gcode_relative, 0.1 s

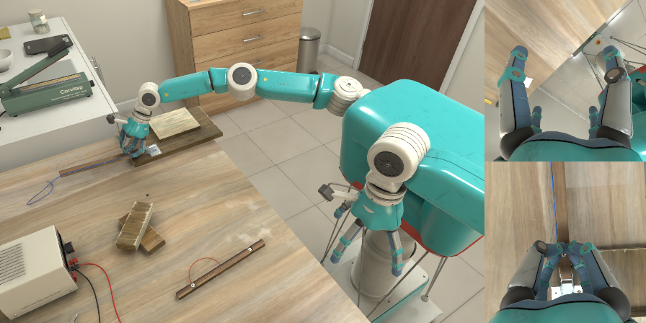R 694 -596 50, 53 -3 -85, -64 -67 -38, 9, tips 0 -6 120, 3 0 119, 0 17 122, -19 0 122. L 419 149 255, 0 1 -100, 0 -100 -1, 126, tips 0 73 123, 73 0 123, 0 -73 123, -73 0 123. Camera 805 364 797, -37 -64 -67, -86 51 -1

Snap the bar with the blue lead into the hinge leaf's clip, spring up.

T1 G91 G1 X-0.7 Y-0.9 Z-0.7 A-0.1 B0.4 C0.0 S0.0
